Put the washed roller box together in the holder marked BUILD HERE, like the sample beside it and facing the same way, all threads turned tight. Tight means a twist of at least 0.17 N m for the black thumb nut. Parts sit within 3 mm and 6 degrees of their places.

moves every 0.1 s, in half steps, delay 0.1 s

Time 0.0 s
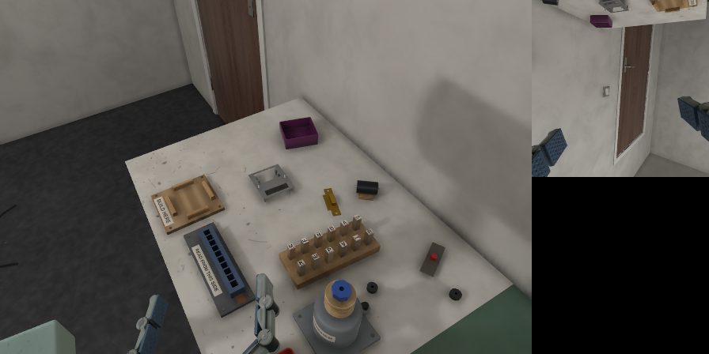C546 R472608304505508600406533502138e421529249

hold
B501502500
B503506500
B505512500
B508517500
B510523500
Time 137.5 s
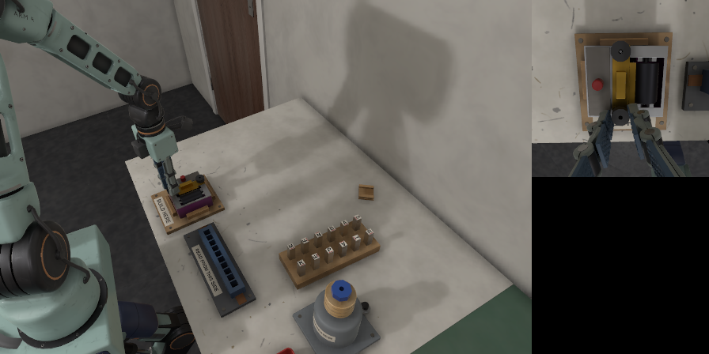C546 R424673417499600498567499426023e396535369

R500500500497614497490
R500500500497614497500e462512513
R500500500499594499510
R500500500499518499506
R500500500500434500500
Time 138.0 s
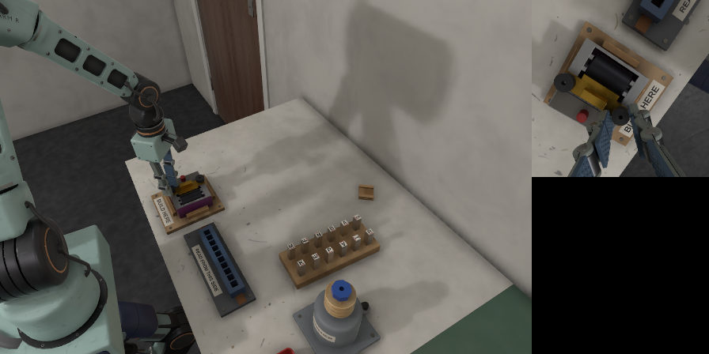C546 R424672417500600499473499404028e388537371

R501500501501396501500
R500500500501390501500
R500500500501390501500
R500500500501390501500e525494494
R500500500501390501500
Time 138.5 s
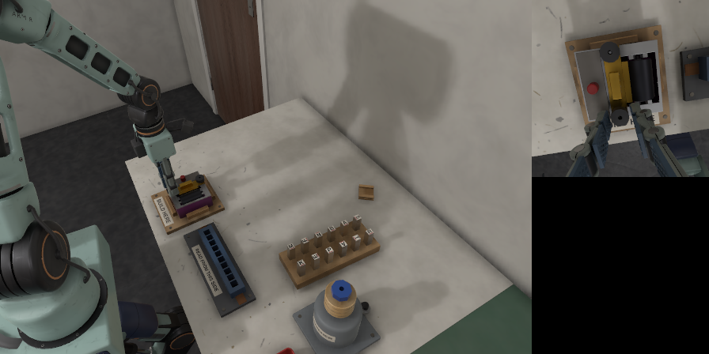C546 R424673417500600499563499422029e396535369

R500500500501402501487
R501500499500480500500
R500500500499566499500
R500500500499606499500
R499500501499612499500e466508511
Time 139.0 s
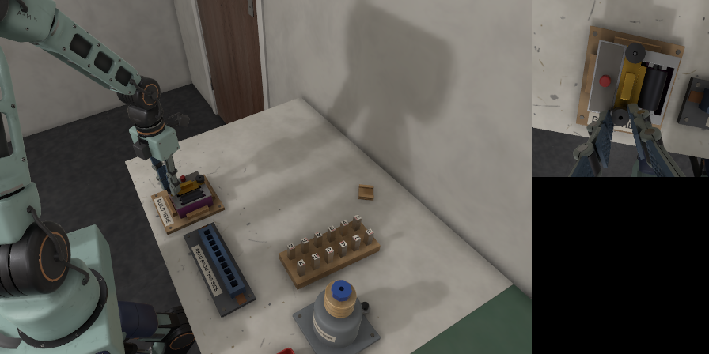C546 R424673417500600498575499434023e398534368

R499500501499612499500
R499500501499610499490
R501500499499610499500
R501500499499596499510e465512513
R500500500499516499506
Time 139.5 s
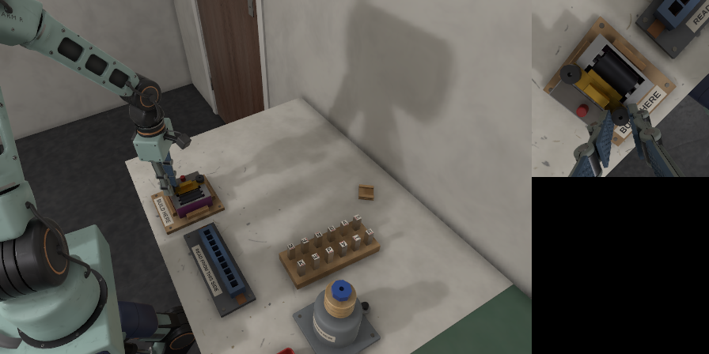C546 R424673417499600499481499402023e390536370

R500502500500434500500
R503500500501396501500
R500500500501390501500
R499498501501388501500
R500498500501390501500
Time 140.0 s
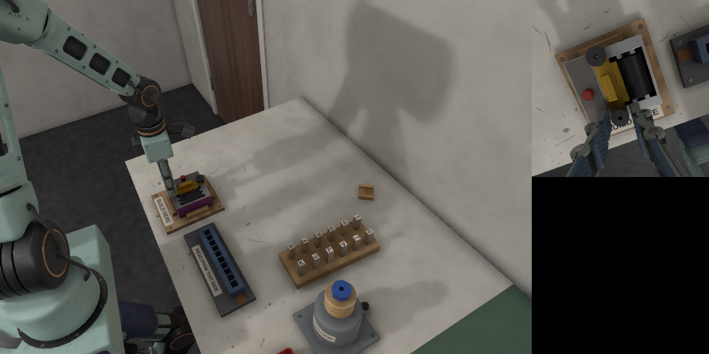C546 R424673417500600499546499411029e394535370

R501500499501390501500
R500500500501404501488
R500500500500480500500
R500500500499564499500e477504506
R500500500499604499500
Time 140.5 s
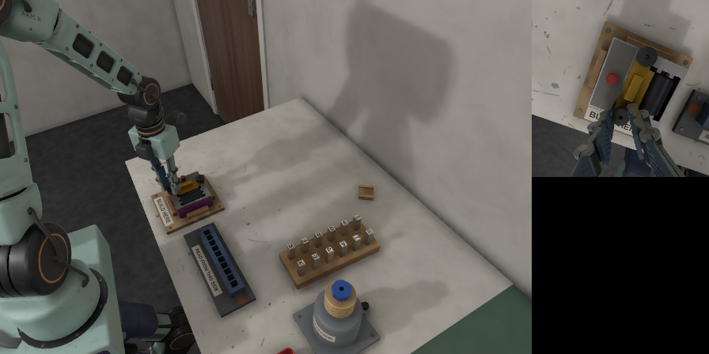C546 R424673417500600498590500457022e400534368

R500500500499612499500
R500500500499610499492
R500502500497612497500e463510514
R500502500497604497500
R500502500497586497500
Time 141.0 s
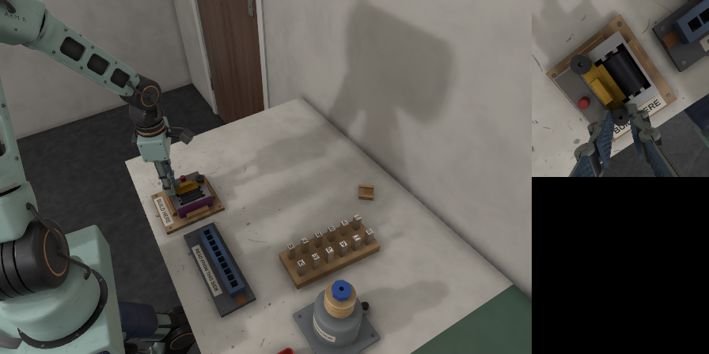C546 R424673417499600499503499400022e392536370

R500502500499552499500
hold
R501500501500504500500
hold
hold
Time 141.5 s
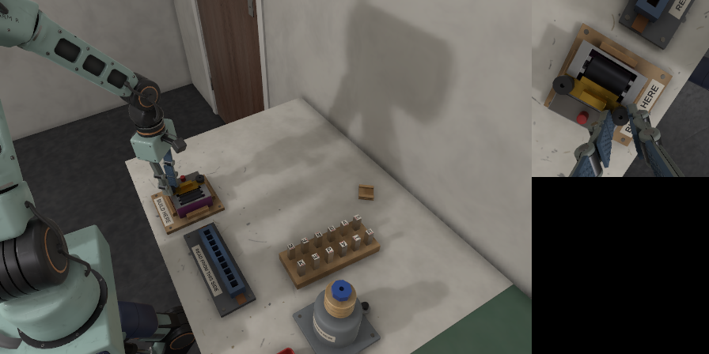C546 R424673417500600499471499404022e388537371

R500500500500454500510
R500500500500410500507
R500500500501396501500e527494493
R499500501501394501500
R500500500501396501500
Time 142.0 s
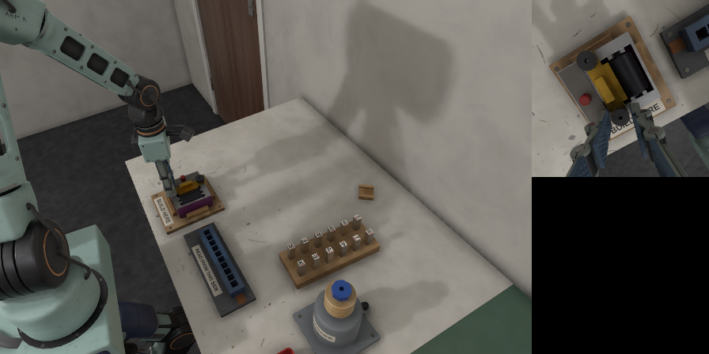C546 R424673417500600499531499405029e392536370

R500500500500394503500
R501500499500396503500
R500498500501410501487
R500498500500486500500
R500500500500566500500e479504507
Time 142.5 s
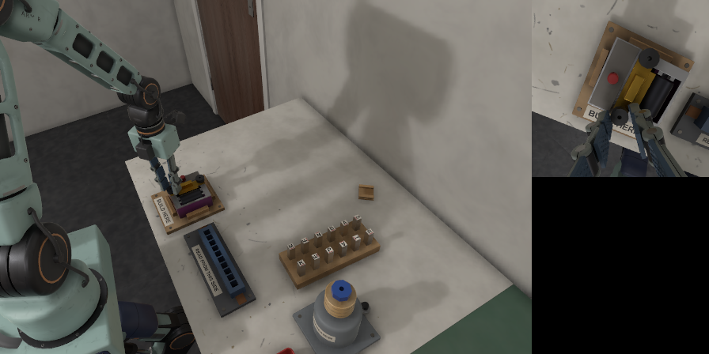C546 R424672417500600498593500462024e400534367

R500502500499604499500
R500502500499612499500
R500502500497612497500
R500502500497612497490
R500502500497612497500
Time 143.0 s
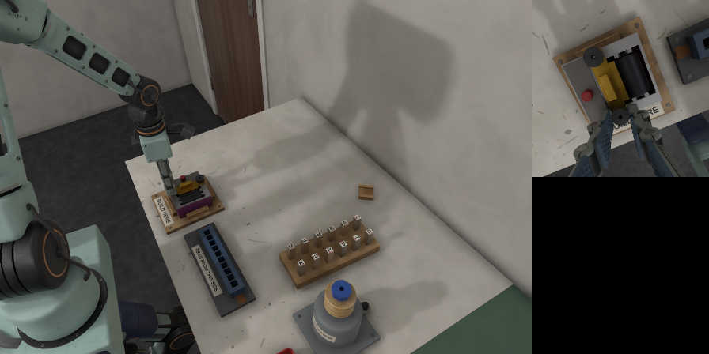C546 R424672417500600498523499403023e393535369

R500502500499598499510e466512511
R500502500500520500505
R500500500501438501500
R503498500501396501500
R500500500501390501500
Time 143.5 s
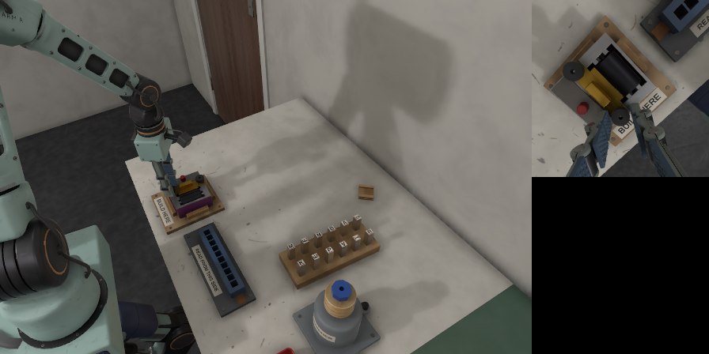C546 R425673417499600499505499400029e390537371

R499500501501388501500
R501500499501388501500
R500498500501388501500
R500498500501402501486e520496494
R500500500501478501500
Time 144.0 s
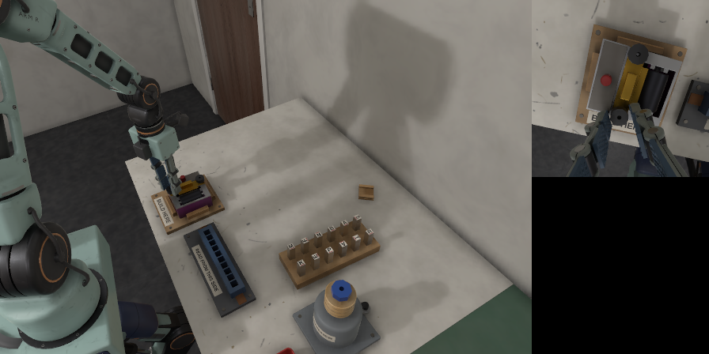C546 R424673417500600498584499446029e399535368

R500502500500560500500
R500502500499596499500
R500502500499604499500
R501502499499606499500
R501502499499596499500e466510511
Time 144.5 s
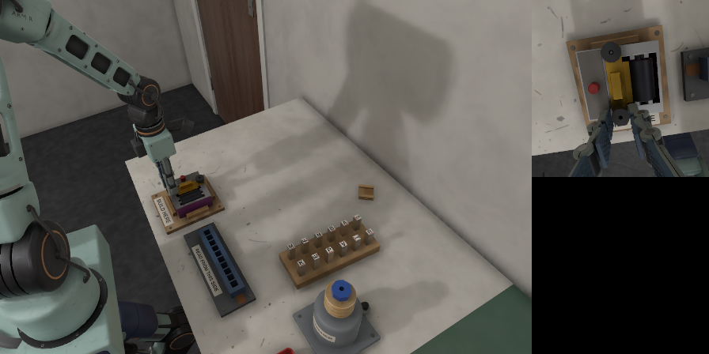C546 R424673417500600499547499412023e396535369

R500500500499560499500
R500500500499522499500
hold
R501500499500502500490
hold
R501500499499508499500
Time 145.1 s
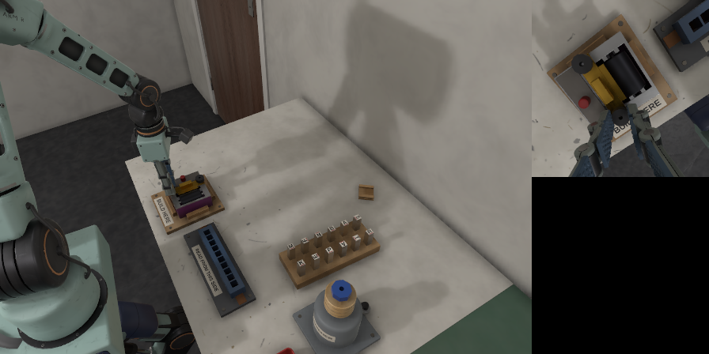C546 R424673417500600499513499401022e391536370

R500500500499546499500
R500502500497582500500
R500500500497564500500
hold
R500500500500508500500
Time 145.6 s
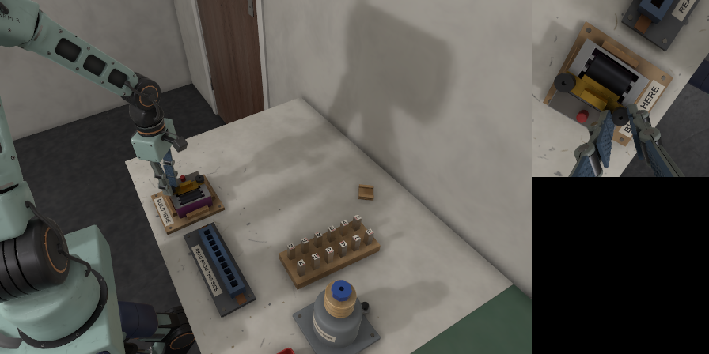C546 R424673417500600498473498404022e388537371

hold
hold
hold
R500500500500458500510
R500500500501414501507
R501500501501398501500
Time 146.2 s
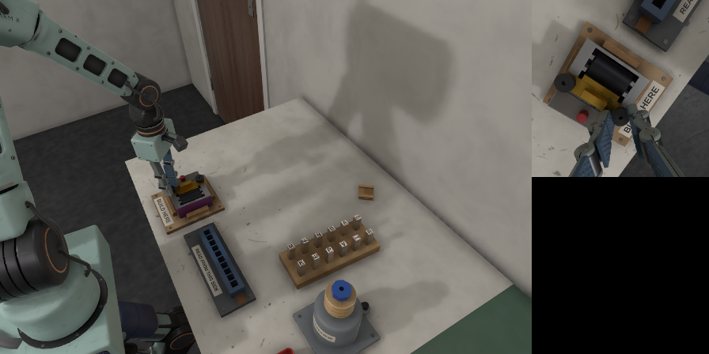C546 R424673417500600498475498403022e389537371

R500500500501394501500
R500500500501396501500
R501500499503396503500e524494493
R500498500503396503500
R500500500501410501485
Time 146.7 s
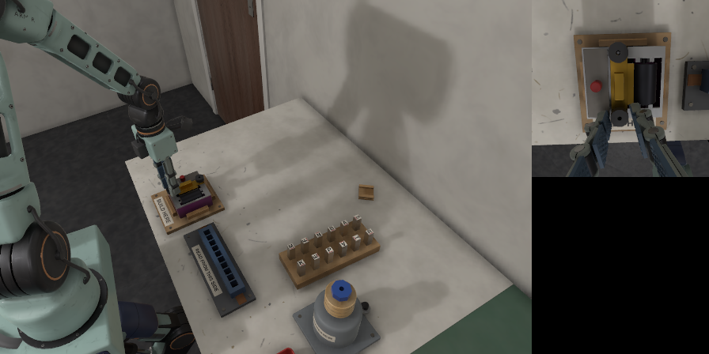C546 R424673417500600498566499425029e397535368

R500500500500482500500
R500500500499562499500
R500500500499600499500
R500500500499606499500
R500500500499604499500
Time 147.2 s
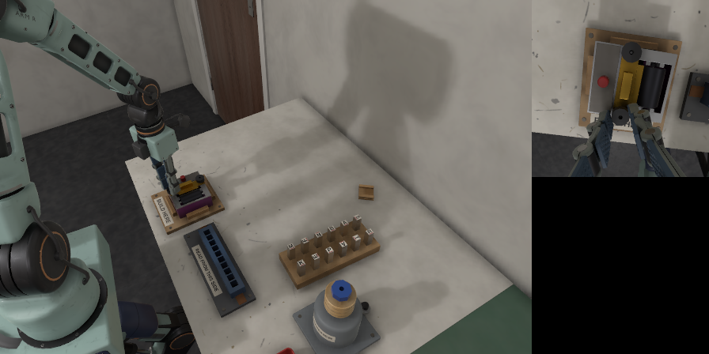C546 R424673417500600499571499429024e397535368

R500500500499596499500e469508511
R501502499499562499500
hold
hold
R500502500500502500500
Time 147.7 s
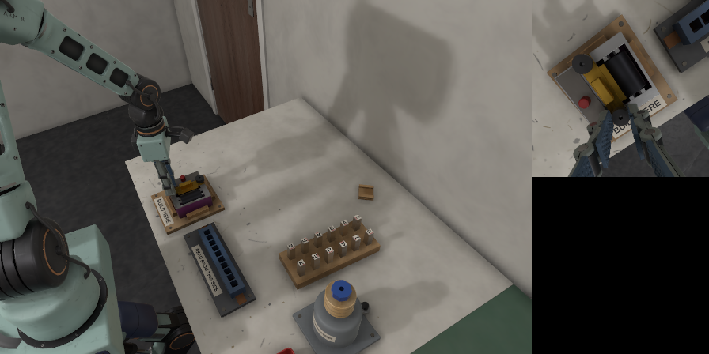C546 R424672417500600499513499401023e391536370

hold
R500502500500508500500
R500502500499546499500
R500502500499580499500
R500502500499562499500
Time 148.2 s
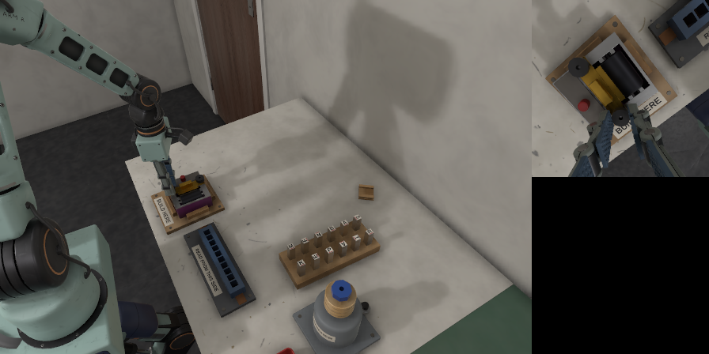C546 R424673417500600499498499400023e390536371

hold
hold
hold
R500500500500504500510
R500500500500504500507
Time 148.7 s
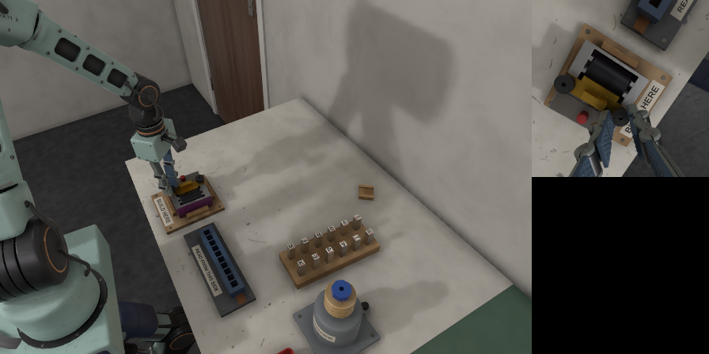C546 R424673417500600498472498404022e388537371

hold
hold
hold
hold
R500482500
R500464500
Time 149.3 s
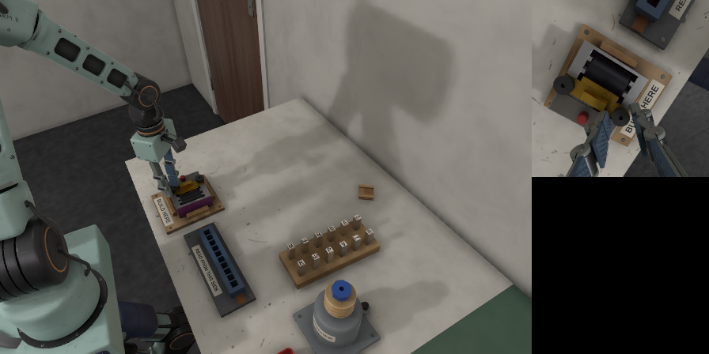C546 R424672417500600498470498404029e388537371

R500472500e510486476
R500490500e523490486
Re528494492
Re528494492
R500484500500498500531e527488479
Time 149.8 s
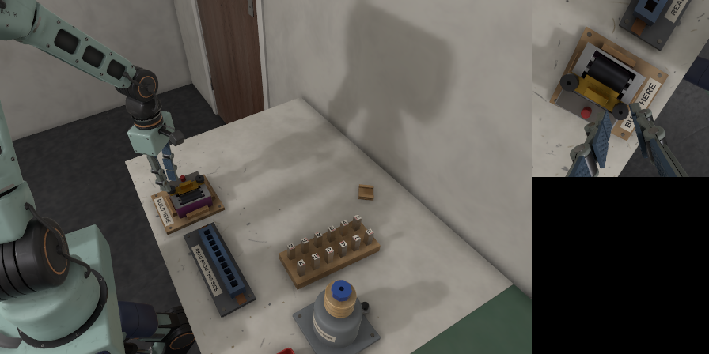C546 R424668417500600498470498404029e391534366

R500450500e519478456
R500424500501500501500e507474442
R500418500
R500428500
R500446500500500500500
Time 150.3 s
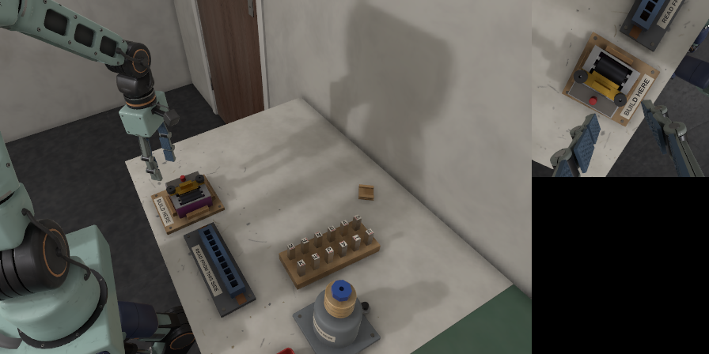C546 R425651417500600500471500404060e396528355

R499464499
R500484500
R501498501500500500500
R500502500
hold
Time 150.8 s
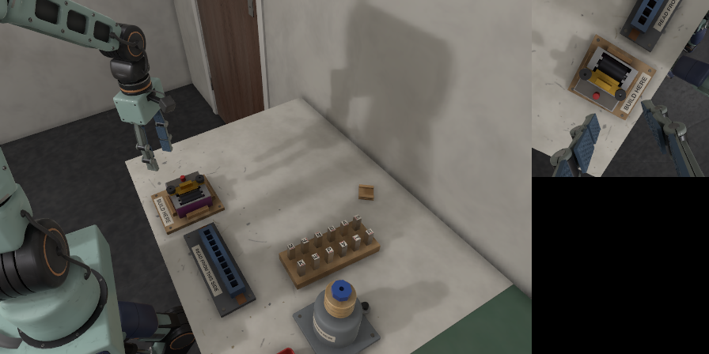C546 R425645417500600500471500404060e396526349

hold
hold
hold
hold
hold
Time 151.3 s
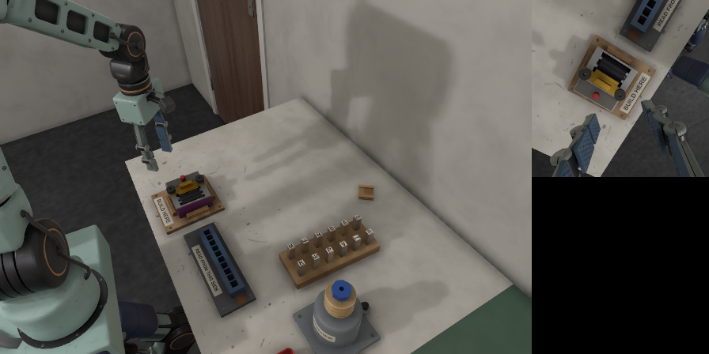C546 R424645417500600500471500404060e396526349

hold
hold
hold
hold
hold
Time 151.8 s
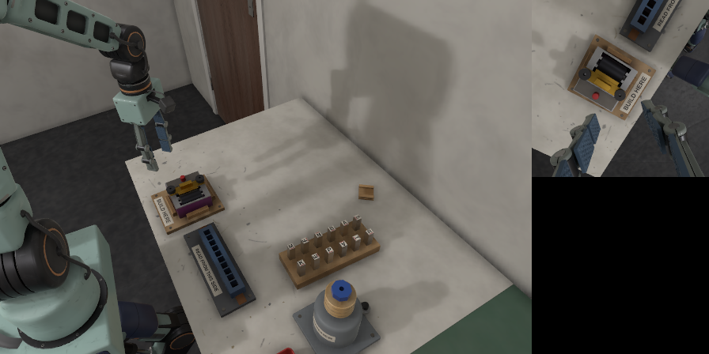C546 R424645417500600500471500404060e396526349

done
